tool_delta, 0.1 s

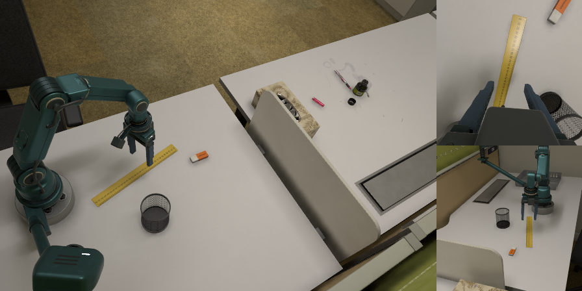R -83 902 541, 3 100 -5, 80 -6 -60, 56. Camera 996, 14 82 55, 99 -16 0

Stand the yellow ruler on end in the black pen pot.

R503496534505510512500
